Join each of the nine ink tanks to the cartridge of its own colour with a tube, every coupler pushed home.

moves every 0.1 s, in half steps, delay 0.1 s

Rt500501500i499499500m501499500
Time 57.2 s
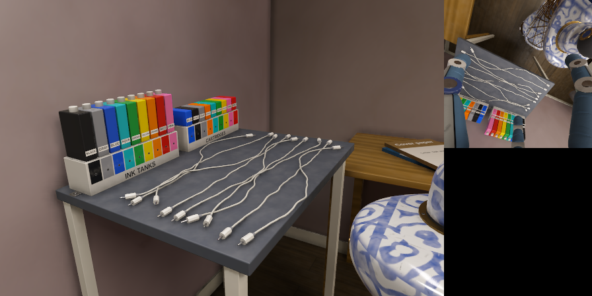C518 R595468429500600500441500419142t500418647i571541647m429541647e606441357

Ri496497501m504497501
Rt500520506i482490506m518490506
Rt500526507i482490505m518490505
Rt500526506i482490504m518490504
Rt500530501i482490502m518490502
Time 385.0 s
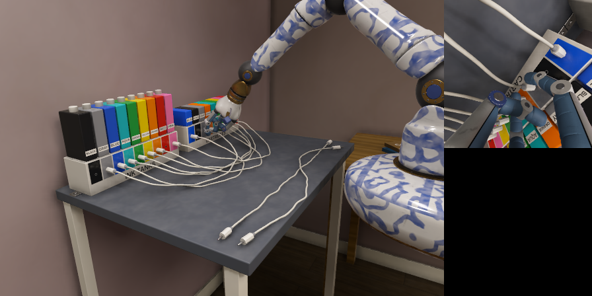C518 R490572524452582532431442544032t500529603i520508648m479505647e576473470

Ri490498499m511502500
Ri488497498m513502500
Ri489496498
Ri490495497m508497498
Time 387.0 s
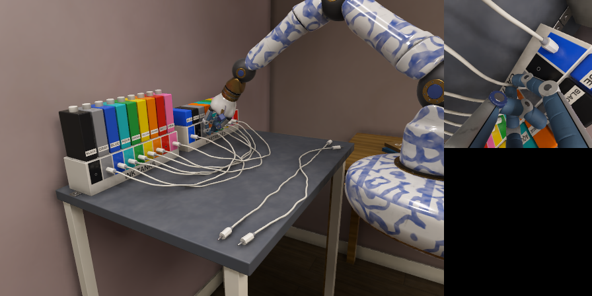C518 R486571526453583531430444545019t500527600i509491644m491491641e575477473

R478500512m501514505e491514505
R480504511
R485506509
R499506502
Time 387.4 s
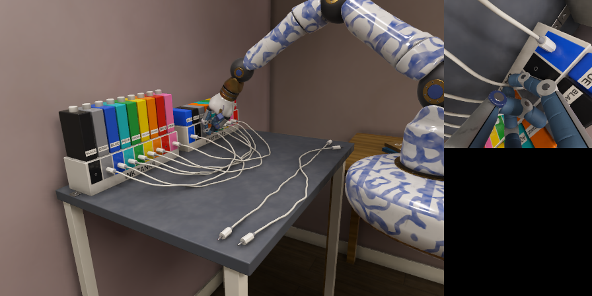C518 R485571527453583531431444545021t500527601i508489642m490489641e575478473

R514506493
R525506487
R531506482t500500499m509509500
R522506488m516506496
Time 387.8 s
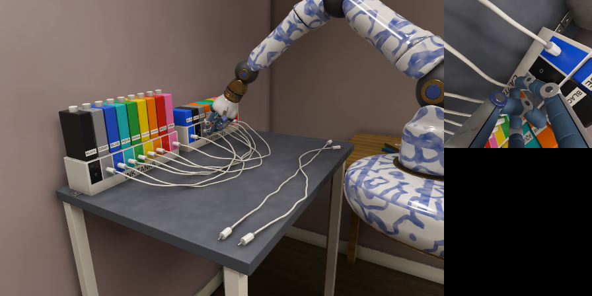C518 R489572524452582532431442544015t500528600i506502646m489505647e577473471

R511502494m519504493
Rt500500501i491495495m519499491
Ri489494494
Rt500497510i505503499m503507497
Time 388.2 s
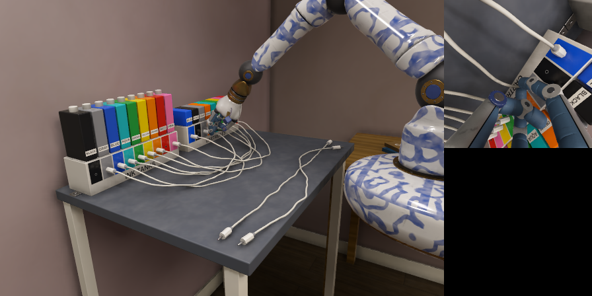C518 R491572523452582532431442544016t500528600i508504647m494510647e577472470

Rt500486526i507504500m496510499
Rt500485525i507504500m495508499
Rt500489515i508504500m492504500
Rm487501502
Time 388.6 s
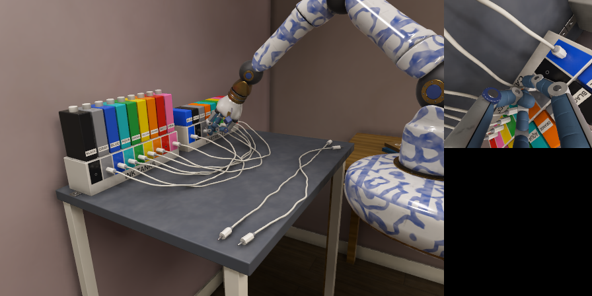C518 R491572523452582532431443544017t500514626i516509647m491516645e577472470

Rm482500504
Rt500499501m490497503
Rm499497500
Rt500499502m504497499
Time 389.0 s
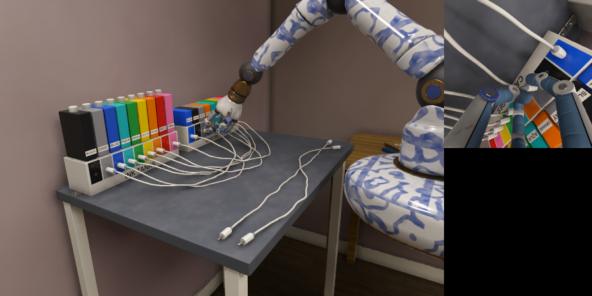C518 R491572523452582532431443544025t500512628i519511647m477514648e577472470

hold
Rm502498499
Rt500501498m501499499
Rt500501497
R503496499500502500500
R523482492502506501500
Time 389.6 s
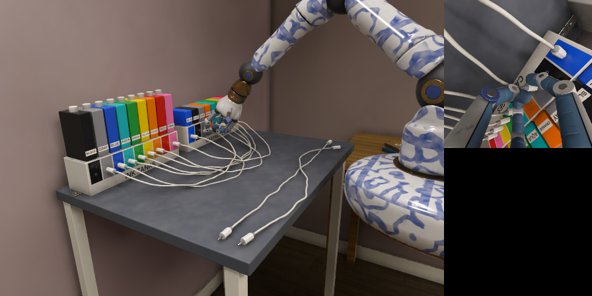C518 R491572523452582532431443544022t500512627i519511647m480511647e577472470

R545466484502512501500t500500499
R563462483501524503500
R573470487501534503500
R576476488503538503500
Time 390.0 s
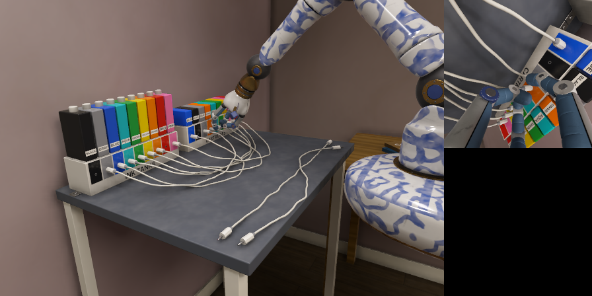C518 R501566520455581538438441552022t500512626i519511647m480511647e578461457

R577480491504540502500t500500501
R578486495504542502500
R579488498506542502500
R579490498506540502500t500500501
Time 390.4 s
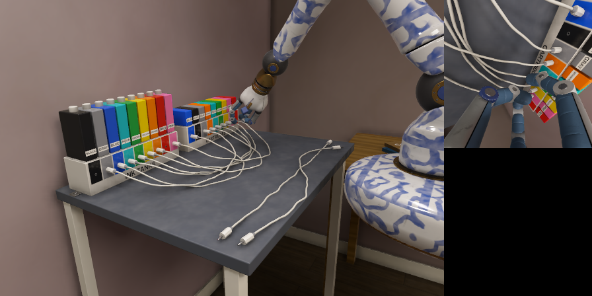C518 R518562519466579551457438566022t500512627i519511647m480511647e572455438

R579492498506540500500t500499502
R578494500504540500500
R578496500504542500500t500499502
R581498499506542500500t500500501
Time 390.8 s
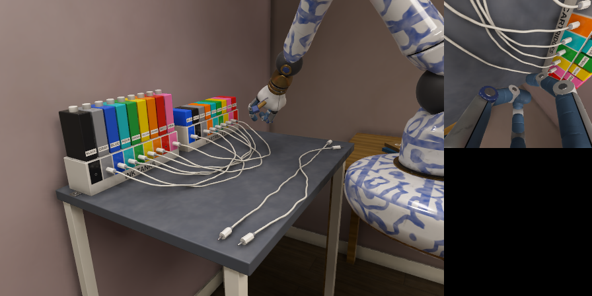C518 R535561519481577561478436573022t500511629i519511647m480511647e567455425

R579498498507540499500t500501498
R578498500507540499500t500501497
R578500500505540498500
R578502500505540498500
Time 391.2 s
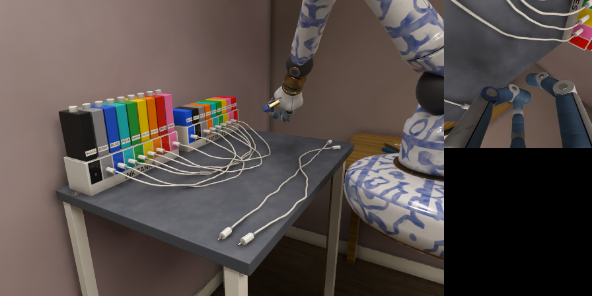C518 R553561518499574567500433574022t500512627i519511647m480511647e560459417

R578502500505540498500t500500499
R577504502505540498500
R578506500505540498500
R578510500506540496500
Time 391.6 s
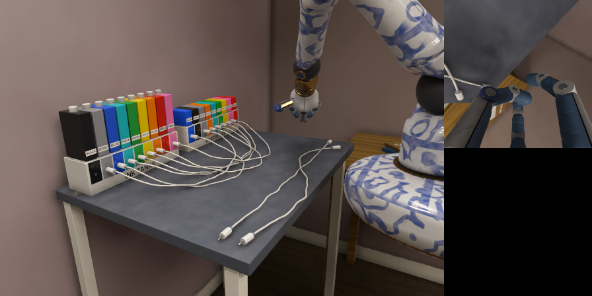C518 R568561518517572567518431570022t500512626i519511647m480511647e555463414

R576514499504538495500t500500501
R566524501503532497500
R556532501503524499500
R532524500501514498500t500499501
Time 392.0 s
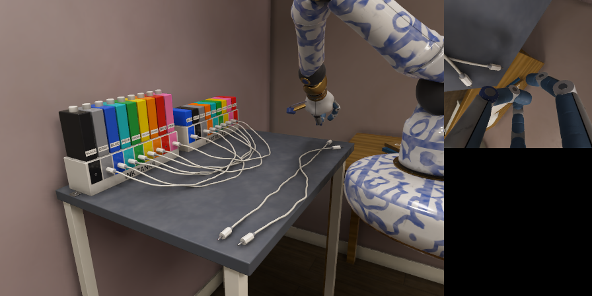C518 R586565518537569562536428559022t500512627i519511647m480511647e547473418

R512510498t500499502
hold
Rt500500502
R499502502t500500501
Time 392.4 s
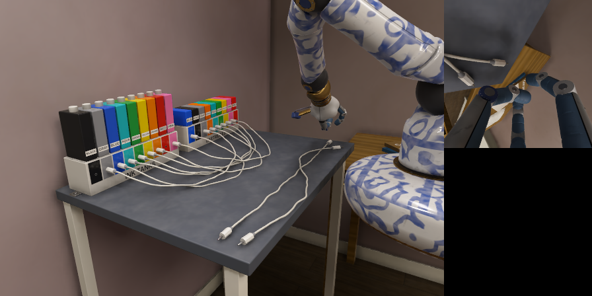C518 R588568518540569560538428558022t500511629i519511647m480511647e546474419

R500522500t500501498
R501544498
R501560498t500500498
R503564499t500500499
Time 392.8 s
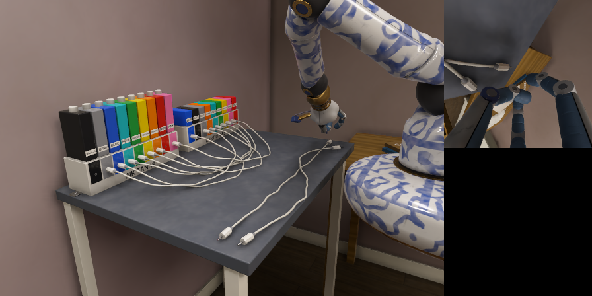C518 R588574518540569560538427558022t500512627i519511647m480511647e542480422

R503554499t500500499
R500538500
R500520500
hold
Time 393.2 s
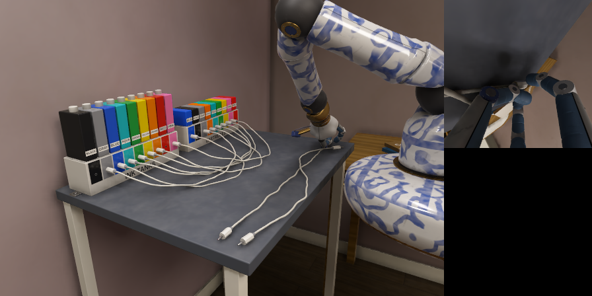C518 R589584518540569560538427558023t500514625i519511647m480511647e539486425

hold
Rt500498502
hold
Rt500497503
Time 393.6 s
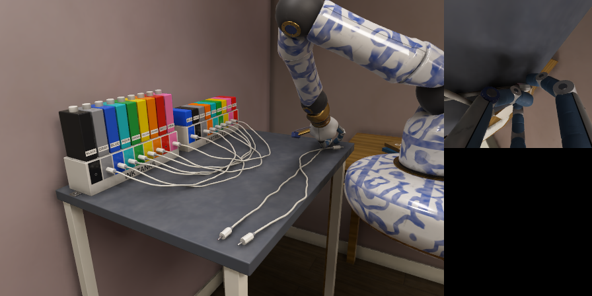C518 R589584518540570560538428558024t500515625i519511647m480511647e540485426

Rt500497503
Rt500497503i494497500m506496500
Rt500497503i491495499m508495500
Ri491495499m509495500
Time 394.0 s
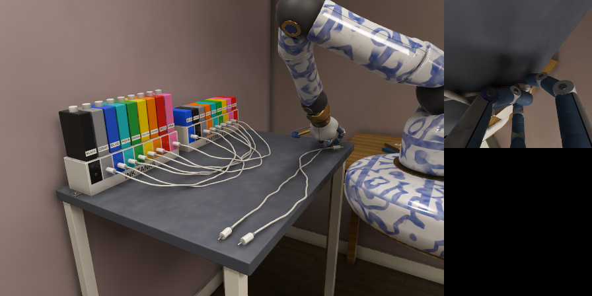C518 R589584518539570560538428558019t500514626i517510647m483510647e540485426

Rt500496501i490494498m510494498
Rt500490503i490494497m510493497
Ri489493497m511492496
Rt500490504i489494496
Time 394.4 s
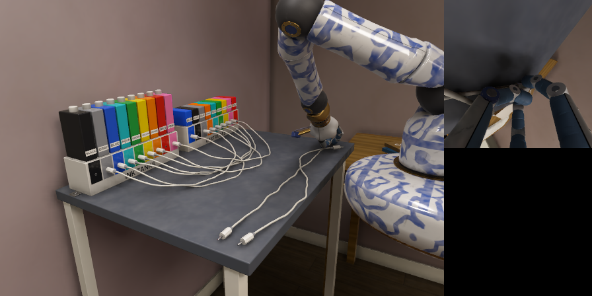C518 R589584518540569560538428558011t500512626i513507648m487507648e540485426

Rt500490503
Rt500492502i490495495
Rt500497499
Rt500501500
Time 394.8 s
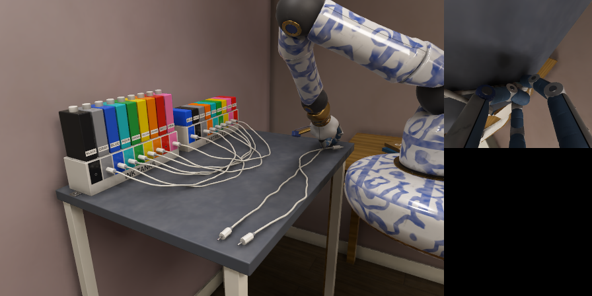C518 R589583518540569560538428558007t500509623i512505648m488505648e540485426

R499510497501500498500t500502502
Rt500502503
Rt500504499
Rt500513485
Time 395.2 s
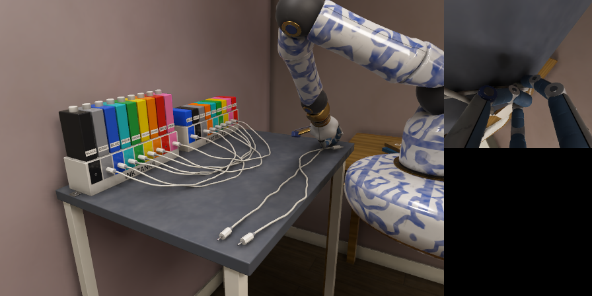C518 R589584518540569560538428558011t500513623i512507649m488507649e539486425

Rt500514483
Rt500510486i490493495
Rt500504491
hold
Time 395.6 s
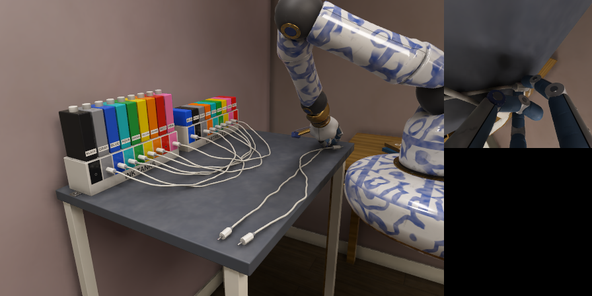C518 R589584518540569561538427557021t500527606i513507649m488507649e539486424

hold
hold
hold
hold
R498480506497496501500
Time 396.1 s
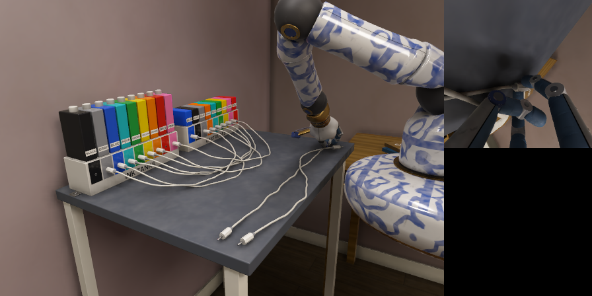C518 R589584518540568561538427557021t500528602i513507649m488507649e539487424

R492454508497492501500
R483436515497480501500
R472434521497470503500m510499496
R464444530497464503500i490499496
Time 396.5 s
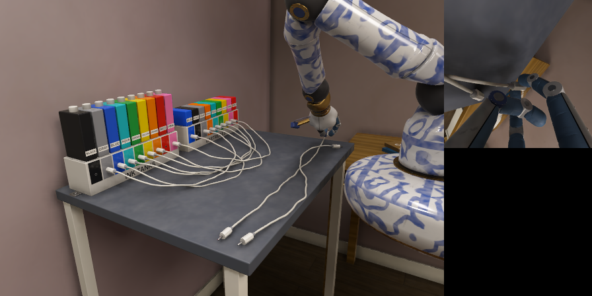C518 R585572521531570564530429563019t500528602i513502648m488502648e547473423

R458456534496462500500
R452468539496462500500
R449476540495462502500t500500498
R446482541495462502500
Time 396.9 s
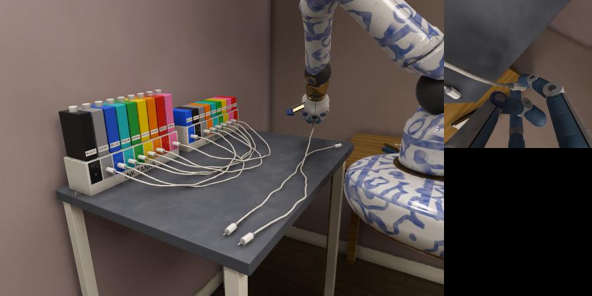C518 R574565529512573568512431572019t500528602i513502648m488502648e559462429

R446484543496462500500
R446488543496462500500e551478554
R446492543495462502500
R443496544495462502500
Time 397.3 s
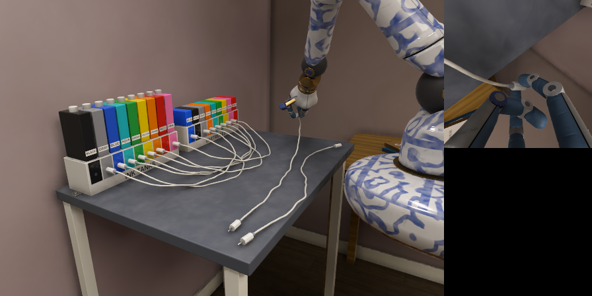C518 R562562538493575566491434574019t500528600i513502648m488502648e570457440

R443496544496462500500
R444498542494462500500
R444498542494460500500
R445500544494460500500
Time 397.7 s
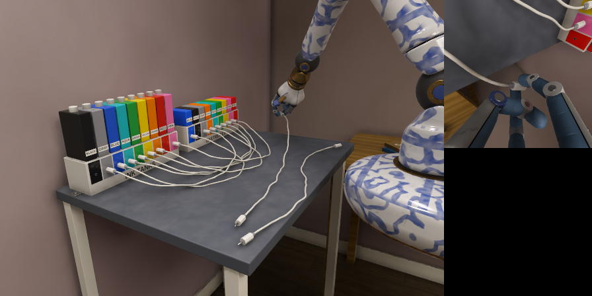C518 R549561547477577559470437571019t500528600i513502648m488502648e586456456

R443502544496460500500
R442500545496462500500
R443502544496462500500
R443508544496462500500
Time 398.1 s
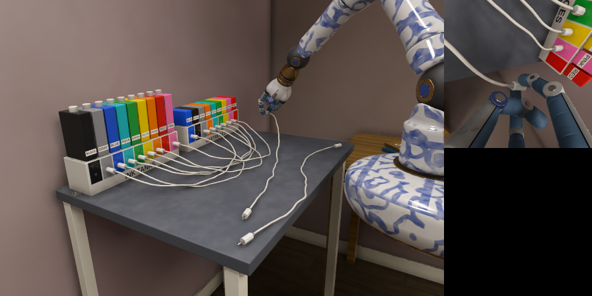C518 R538561555466579550452439563019t500528600i513502648m488502648e602463471

R443512544496460500500
R440522545496462498500
R442530545496466498500
R449540535498476499500
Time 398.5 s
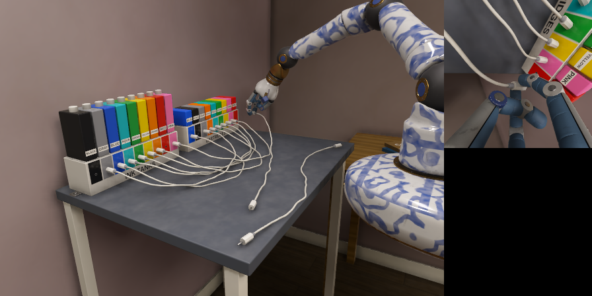C518 R525565566454582535434443548019t500528600i513502648m488502648e610489491

R461542525500488500500
R478526512
R492510503
hold
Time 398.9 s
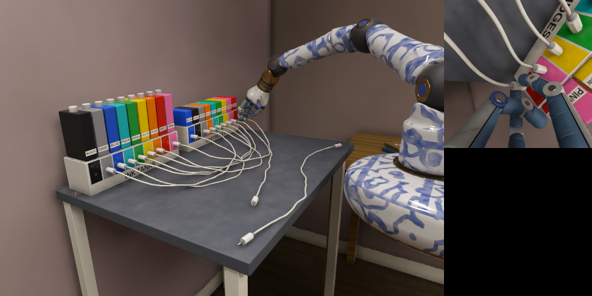C518 R519571569453582532431443544019t500528600i513502648m488502648e605498495

hold
R495502502499498497500
R491502505497496497500
R489502506497498497500
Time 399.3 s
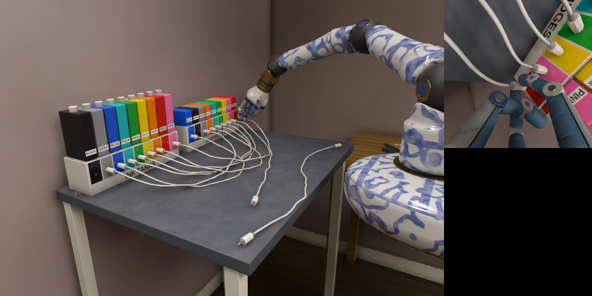C518 R519571570453583531430444544019t500528600i513502648m488502648e604498495

R489500506
R491500507
R491500507
hold
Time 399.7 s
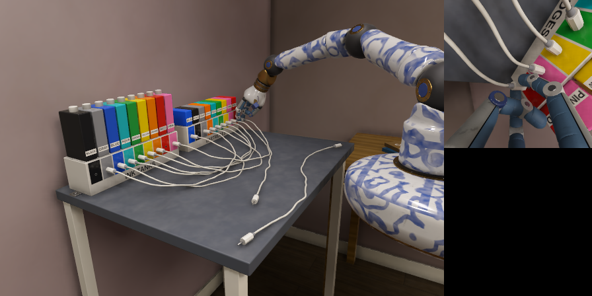C518 R517572571454584530429445544019t500528600i513502648m488502648e600502495

hold
hold
R494498504
R491498505
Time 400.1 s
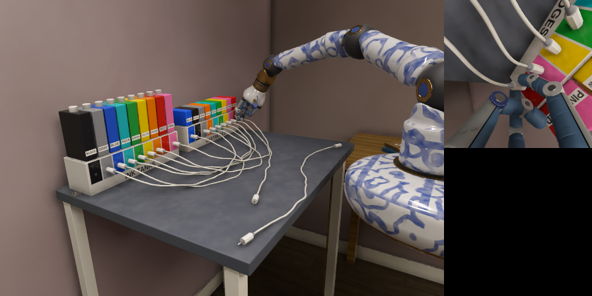C518 R516571572454584530429445544019t500528600i513501647m488501648e600502495

R491500505
R491500505
R492500503
hold
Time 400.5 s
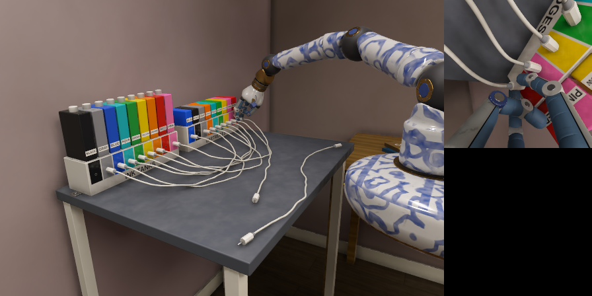C518 R515571572454584530429445545019t500528600i513499647m488500647e598503495

R497500501
hold
Ri508504500m492504500
Rt500500499i507504500m493504500
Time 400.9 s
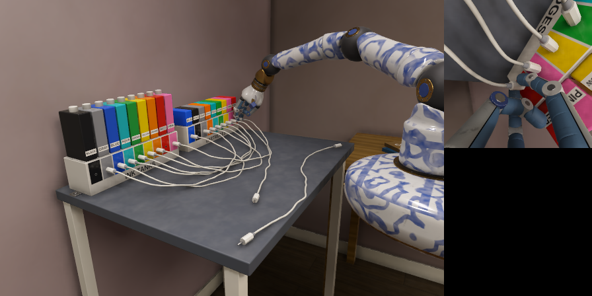C518 R515571572454584530429445544020t500528600i513500647m487500647e598503495

Ri507504499m493504499
Ri507507500m493507500
Rt500500501i503507500m496507500
Rm499505501
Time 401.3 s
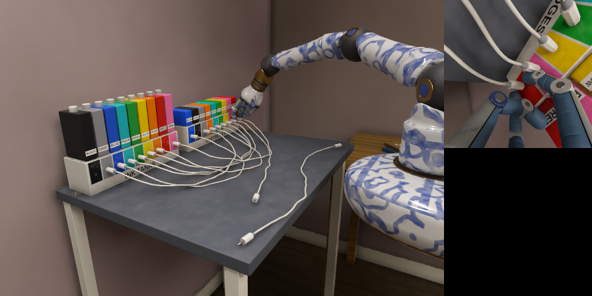C518 R515571572454584530429445544032t500528599i521507646m479507647e598503495

Rt500500502i500504501m500504501
Rt500500502i499504501m501505501
Ri499505502m501507501
Ri498505502m501508501
hold
Ri497504500m500508501
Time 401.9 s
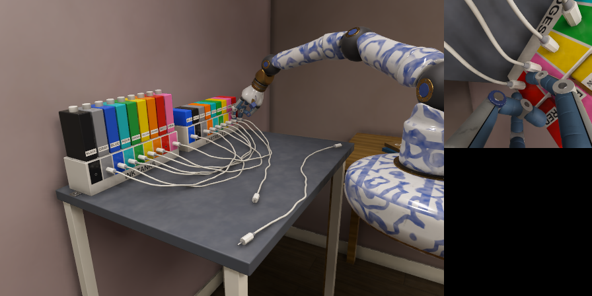C518 R515571572454584530429445545032t500528602i521509648m480510647e598503495

Ri497504499
R498500499
R516502487503500503500
R534504475504502506500i503498500m499499500
R533502479i503497500
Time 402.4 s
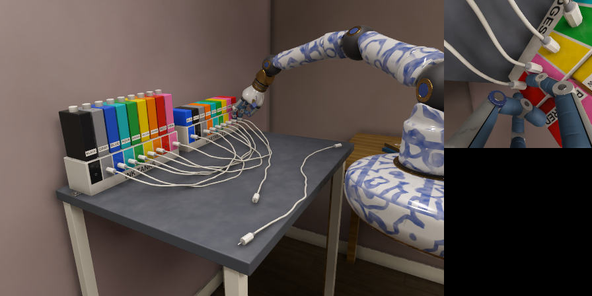C518 R517572571453583531430444544033t500528602i518513647m481515648e604499495

R515502491i502498499m500496499
Ri500501499
Ri500502500m501501500
Ri492497501m508497500
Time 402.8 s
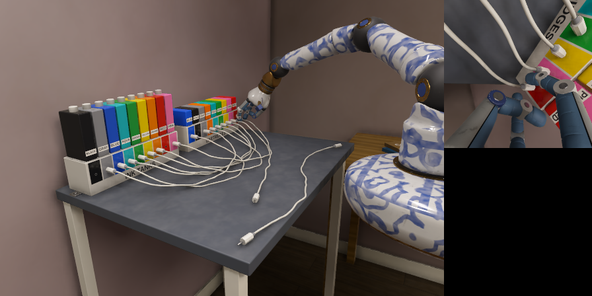C518 R520572569452582532431442544033t500528602i520510646m480510647e606497494

Rm509496500
Ri491495499m509495499
Ri489494497m511494497
Ri491495497
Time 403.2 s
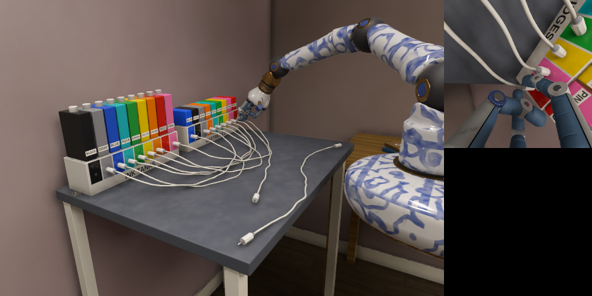C518 R520572569452582532431443544020t500528602i512506647m489506647e606497494

Ri491495496m507496497
Ri486494494m512495495
Ri485495492m515494492
Ri483495491m517495491
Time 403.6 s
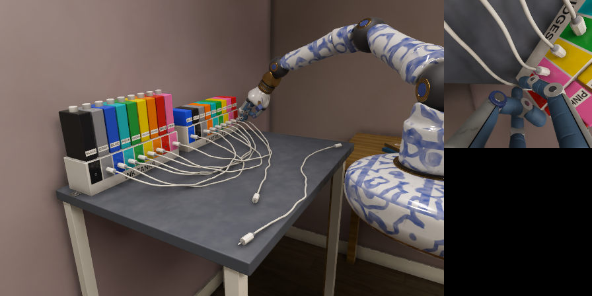C518 R520572569452582532431443544016t500528602i509503647m490503647e606497494

Ri482496490m518496490
Ri481498490m519498490
Rm519499489
hold
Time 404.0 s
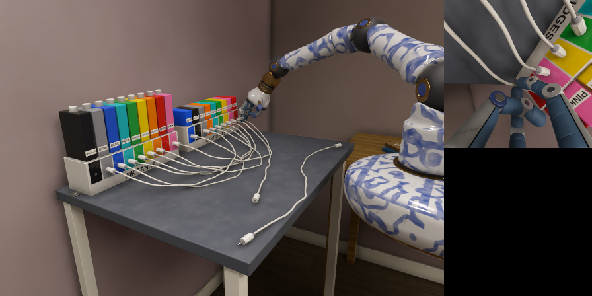C518 R520572569452582532431443544014t500528602i508503646m492503646e606497495

hold
R491496507
R480494511
R472492515t500500499i494501498m505500498
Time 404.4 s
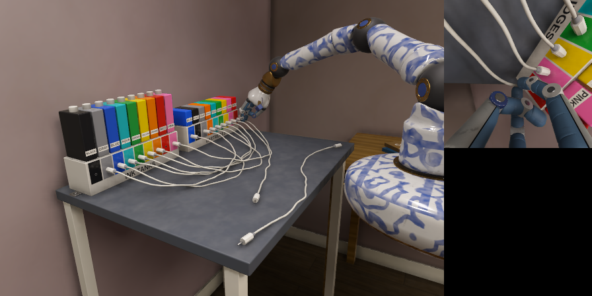C518 R520572569453582532431443544013t500528602i508502646m492502646e605498495

R469494518i491505496m508504498
R468494519i490509497m511509499
R469496518t500500501i491510498m509510501
R470498516i492510500m506512503
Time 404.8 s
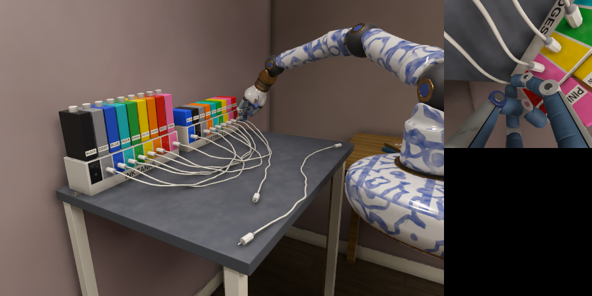C518 R516570572453583531431444545018t500528601i509491642m493491642e599502495

R476504512i492510502m502514505
R479506509
R482510506
R496510500e514504503
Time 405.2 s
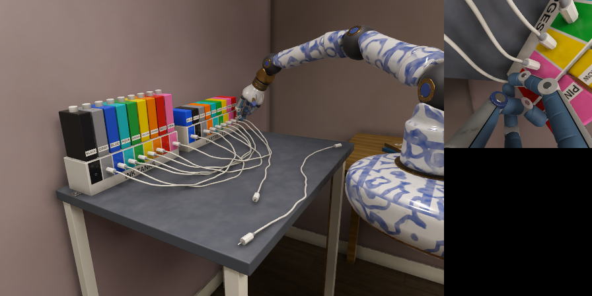C518 R515570572453583531430444545023t500528602i509487641m494487641e598502495

R508510490
R520510482
R525510480t500500499i494512500m505512500
R519510484i492510498m508511497
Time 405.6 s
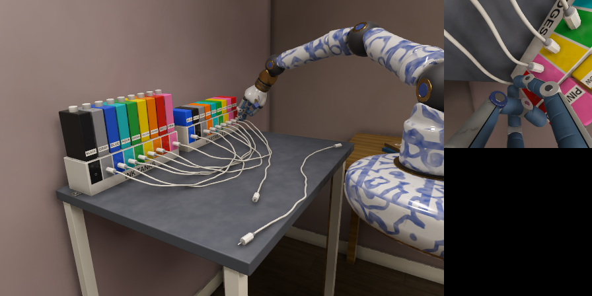C518 R519571570453582532431443544013t500528602i507501646m492501647e605498495

R509506493t500500501i488508495m511508495
Ri486501492m514500493
Ri484494491m515495492
Rt500496506i499503498m500506498
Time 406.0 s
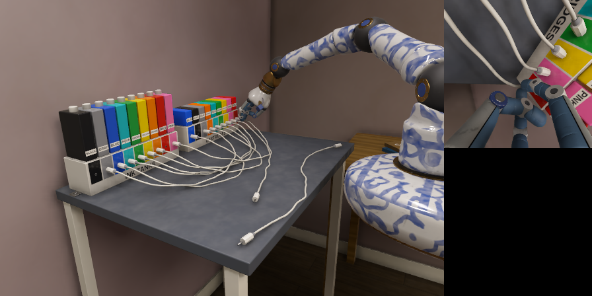C518 R521572568452582532431443544020t500528603i507510647m492512647e607497495

Rt500488520i505507499m496509499
Rt500487520
Rt500488516i507505499m493507500
Rt500494508i508503501m488506502
